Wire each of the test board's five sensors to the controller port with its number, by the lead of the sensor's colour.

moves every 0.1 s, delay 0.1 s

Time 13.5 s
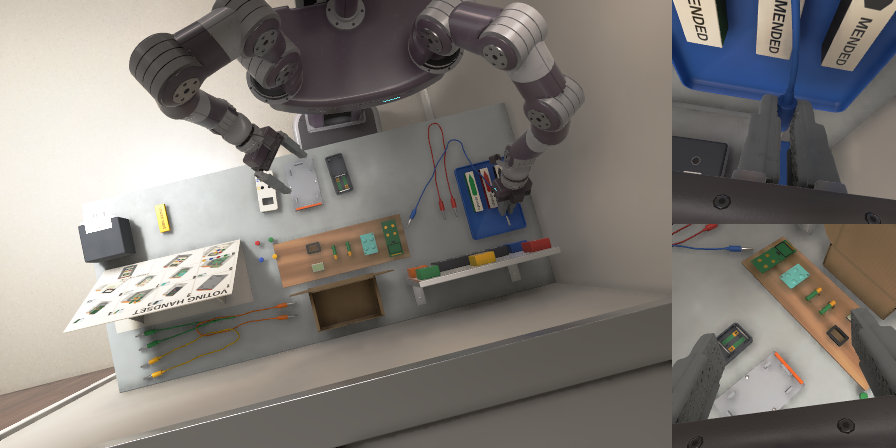C585 R477780304566563459465478409094e434675325 L627836287513584447597500524012e609720328

hold
hold
hold
L499499500
L498499500
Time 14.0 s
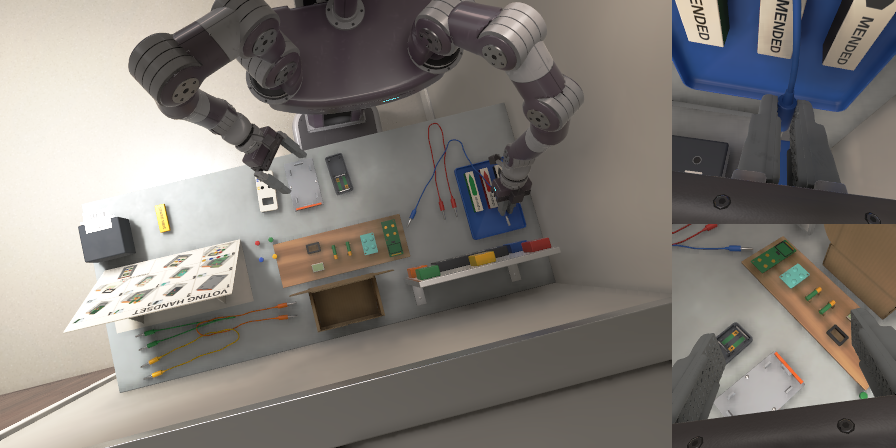C585 R477780304566563459465478409094e434675325 L627836287513584447597500524012e609720328

hold
hold
L499499501
hold
L500499497501500501500
L502499489504500502500
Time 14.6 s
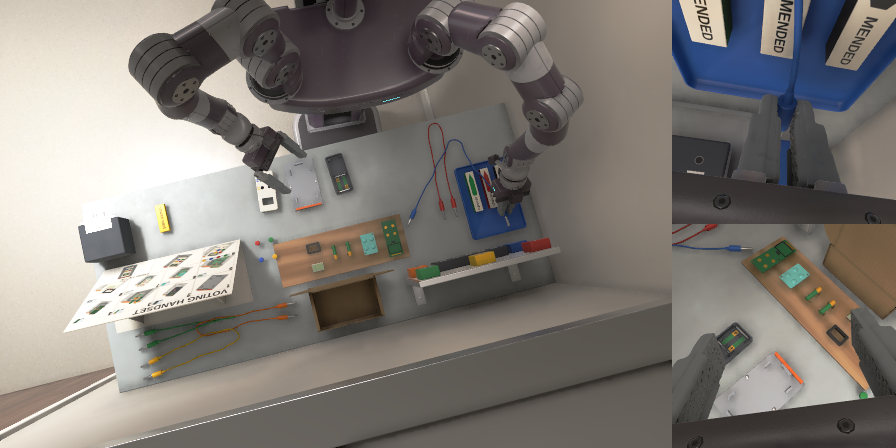C585 R477780304566563459465478409094e434675325 L627836287513584447597500524012e608720328

L503498483506501502500
L504498481507501502500
L504498483506500501500
L503497486
L502497488
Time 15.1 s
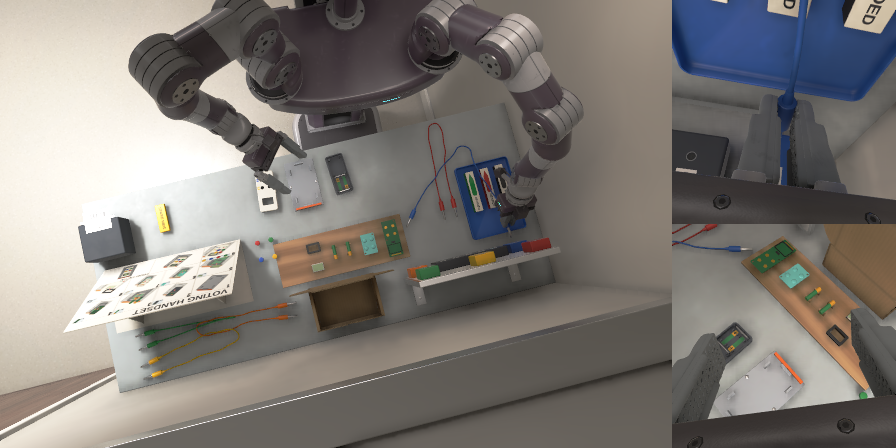C585 R477780304566563459465478409094e434675325 L629835277510589456597500524012e607718320

L502498489
L502499492
hold
hold
hold
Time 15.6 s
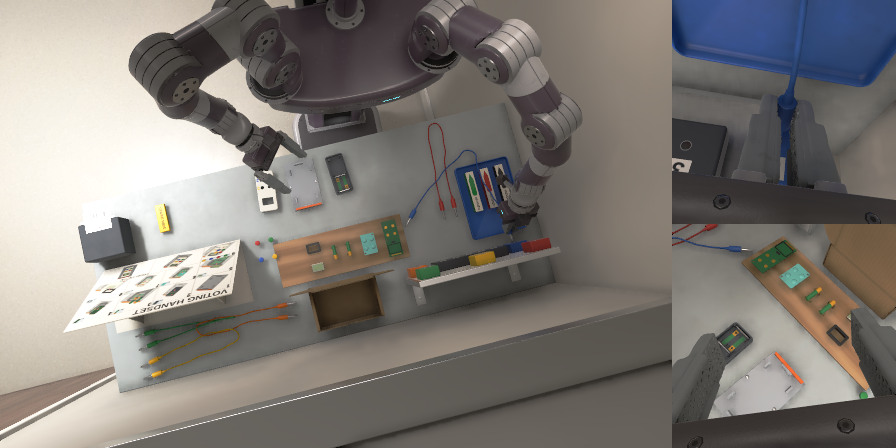C585 R477780304566563459465478409094e434675325 L630835274511589456597500524012e607719318

hold
L499499498
L500499495
L501499492
L501498491
